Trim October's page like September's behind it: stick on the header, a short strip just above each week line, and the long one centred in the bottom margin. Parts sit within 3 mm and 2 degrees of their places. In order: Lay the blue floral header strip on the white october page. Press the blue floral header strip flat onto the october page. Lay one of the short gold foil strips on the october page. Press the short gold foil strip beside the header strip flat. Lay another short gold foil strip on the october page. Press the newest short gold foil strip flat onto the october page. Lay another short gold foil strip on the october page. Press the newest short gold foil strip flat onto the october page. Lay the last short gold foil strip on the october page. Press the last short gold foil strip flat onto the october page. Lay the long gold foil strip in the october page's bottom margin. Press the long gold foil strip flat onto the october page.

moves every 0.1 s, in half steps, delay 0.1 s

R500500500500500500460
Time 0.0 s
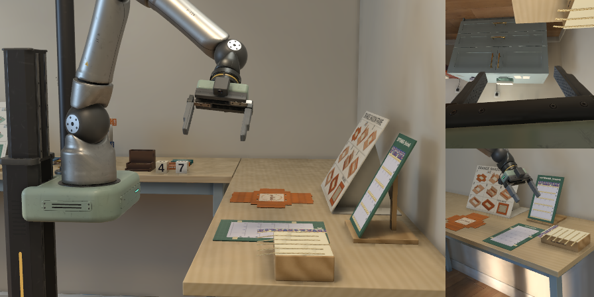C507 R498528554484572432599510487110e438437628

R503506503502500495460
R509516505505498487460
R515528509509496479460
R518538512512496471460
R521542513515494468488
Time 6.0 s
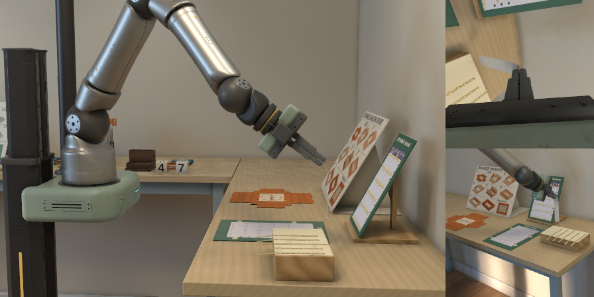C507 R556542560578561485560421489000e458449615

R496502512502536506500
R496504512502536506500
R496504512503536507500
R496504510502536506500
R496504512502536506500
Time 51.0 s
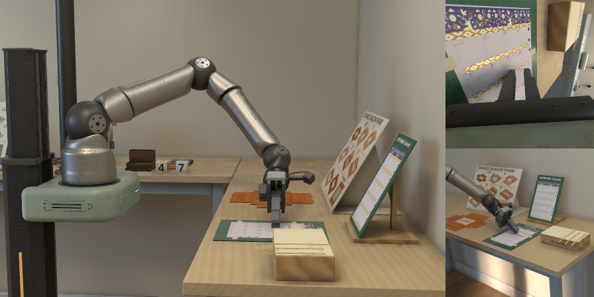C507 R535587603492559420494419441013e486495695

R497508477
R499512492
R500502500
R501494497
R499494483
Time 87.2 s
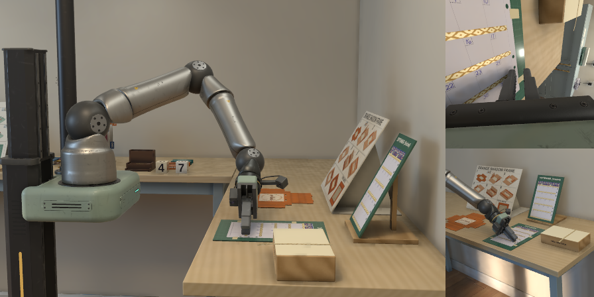C507 R516589593492559419494419442011e483498700

R500506500
hold
R500502500
R499488498502496499500
R500466496502490499500
R500442489504480500500
R499434483504470500500
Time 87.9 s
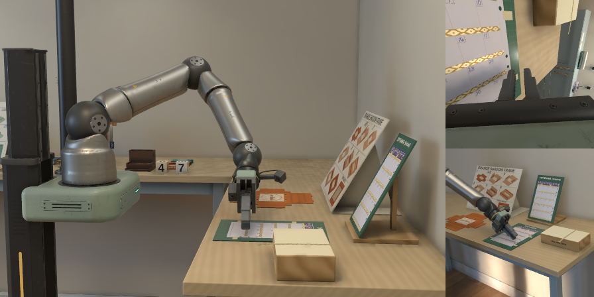C507 R516583592497559420497419441013e482495700

R496442476504466500500
R497456471504466500500
R496472463503466501500
R495486457503464501500
R496496454502464499500
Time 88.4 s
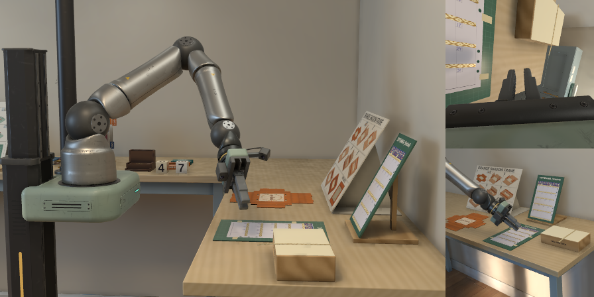C507 R515571584521563425518422440013e476480696

R495500452500464500500
R495502452500464500500e541516453
R495504450499464498500e546516438
R495504450499464498500e548522433
R497502451497464499500e547524425
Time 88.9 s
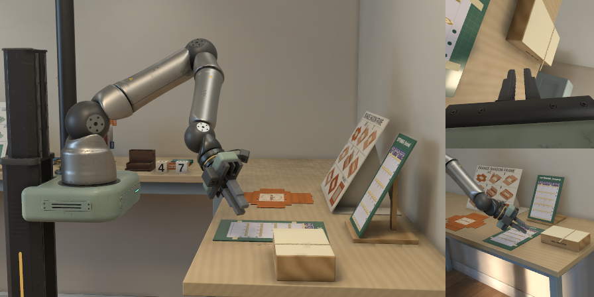C507 R514572570545563437537422449013e486482684

R495502452497464497500e546526416
R495502452498464496500e542524407
R495502452498464496500e538528398
R497502451498464494500
R495502452498464494500
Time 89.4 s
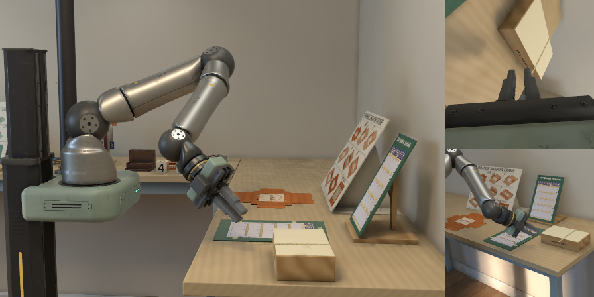C507 R512572556567560456550420468013e500491654

R495502452497464493500
R495502452497464493500
R496502454497464493500e499534392
R496502454499464492500e494538396
R494502455499466492500e487536401
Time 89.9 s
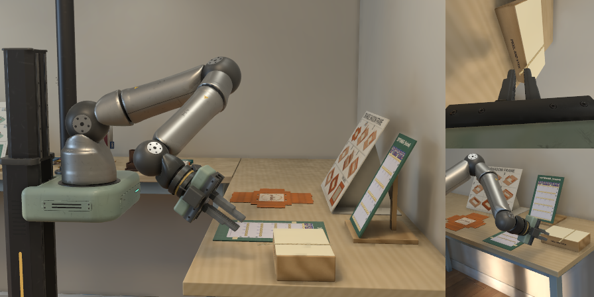C507 R511573543582554481552416488013e501500624

R494500459499472492500e485530415
R496500469500478494500
R499502483498488496500
R500502494499496498500
hold
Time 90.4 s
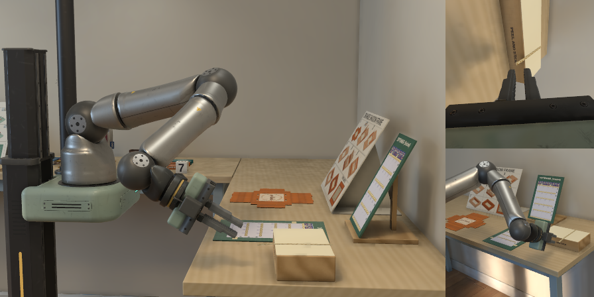C507 R510573536587550495550413497013e499505610

hold
R507514501500500500507
R515528500
R525534498
R532530498
